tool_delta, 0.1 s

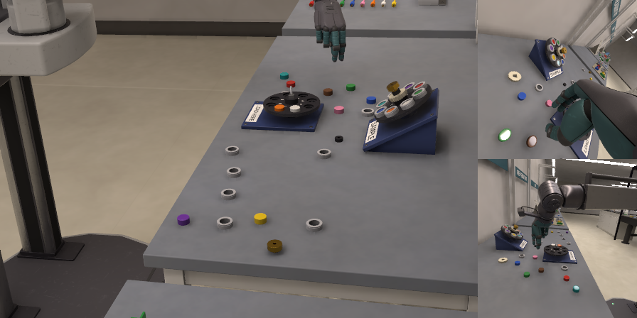R 207 706 1973, -1 100 -1, 9 -1 -100, 32, tips 15 24 122, 24 70 123, 6 71 123, -9 31 78, -18 32 70. Base. Camera 831, -3 45 89, 100 7 0

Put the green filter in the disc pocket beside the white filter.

R532462526501501490501t500500500i500500500m500500500r500500499l500500500 B500500500
